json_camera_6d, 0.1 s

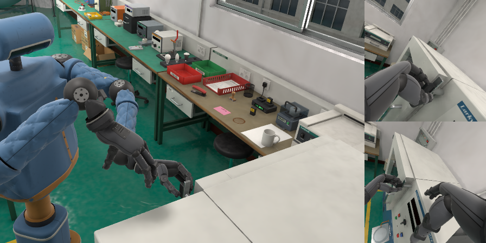R -129 118 833, -7 86 50, 97 18 -16, 96, tips 17 -13 122, 29 106 124, 6 107 125, -18 107 121. L 0 198 989, 48 68 -55, -85 21 -49, 23, tips 17 -26 124, 25 -66 125, 6 -66 125, -14 -66 121. Camera 2026, 7 -86 -50
{"right": {"position": [-0.129, 0.118, 0.833], "rotation": [0.231, -0.472, 0.851, 0.970, 0.179, -0.165], "gripper": 0.096, "thumb": [0.017, -0.013, 0.122], "index": [0.029, 0.106, 0.124], "middle": [0.006, 0.107, 0.125], "ring": [-0.018, 0.107, 0.121]}, "left": {"position": [0.000, 0.198, 0.989], "rotation": [0.214, -0.705, -0.676, -0.849, 0.208, -0.485], "gripper": 0.023, "thumb": [0.017, -0.026, 0.124], "index": [0.025, -0.066, 0.125], "middle": [0.006, -0.066, 0.125], "ring": [-0.014, -0.066, 0.121]}}

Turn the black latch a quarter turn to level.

{"right": {"position": [-0.129, 0.118, 0.832], "rotation": [0.232, -0.472, 0.851, 0.970, 0.178, -0.166], "gripper": 0.096, "thumb": [0.017, -0.013, 0.122], "index": [0.029, 0.106, 0.124], "middle": [0.006, 0.107, 0.125], "ring": [-0.018, 0.107, 0.121]}, "left": {"position": [-0.001, 0.198, 0.990], "rotation": [0.214, -0.704, -0.677, -0.849, 0.208, -0.485], "gripper": 0.015, "thumb": [0.017, -0.032, 0.124], "index": [0.025, -0.061, 0.125], "middle": [0.006, -0.061, 0.125], "ring": [-0.014, -0.061, 0.121]}}
